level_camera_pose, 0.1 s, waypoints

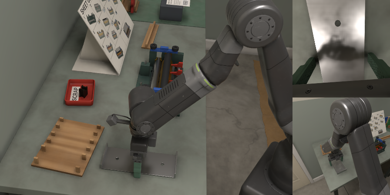R 24 889 796, 0 100 0, 12 0 99, 104. Base. Camera 901, 3 63 78, 100 -5 0
R506722449500600500512500599104 B500500500

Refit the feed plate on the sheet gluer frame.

R506722449500600500512500599065 B501500500
